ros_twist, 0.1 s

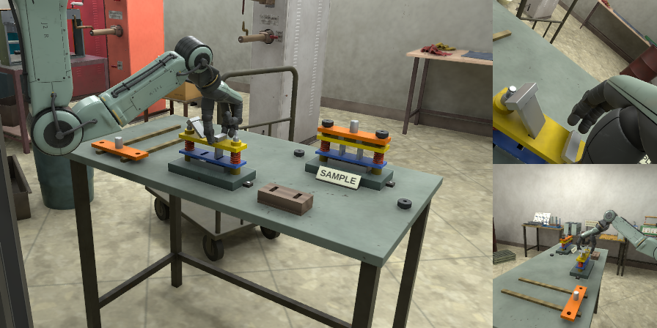R 451 185 128, 3 2 -100, 74 67 4, 56, tips 19 19 149, 31 93 150, 8 93 150, -13 48 79. Base. Camera 219 -998 507, 24 90 -36, 97 -24 4

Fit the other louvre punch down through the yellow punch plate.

twist: {linear: {x: 0.000, y: 0.000, z: 0.000}, angular: {x: 0.00, y: 0.00, z: 0.00}}
gripper: {position: 0.047}
thumb: {thumb_x: 0.002, thumb_y: 0.064, thumb_z: -0.002}
index: {index_x: 0.000, index_y: -0.039, index_z: 0.000}
middle: {middle_x: 0.000, middle_y: -0.045, middle_z: 0.003}
ring: {ring_x: 0.000, ring_y: 0.000, ring_z: 0.000}
cmd_vel: {linear: {x: 0.000, y: 0.000}, angular: {z: 0.00}}
